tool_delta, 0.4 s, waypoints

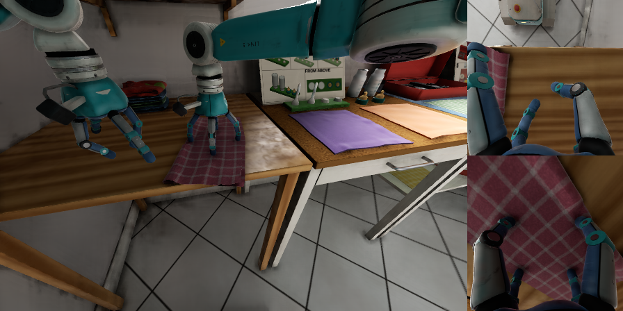R -54 225 380, 0 100 0, -5 0 100, 117, tips 0 -65 123, 65 0 123, 0 65 123, -65 0 123. L -222 175 257, 0 100 0, -53 0 -85, 29, tips 0 21 123, 96 0 108, 0 -21 123, -96 0 109. Base. Head -11 37. Camera 997, 0 60 80, 100 0 0

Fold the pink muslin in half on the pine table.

R498494504501501481499i500500500m500499500r502500501 L500500500500500500501i500500500m500500500r500500500 B500500500
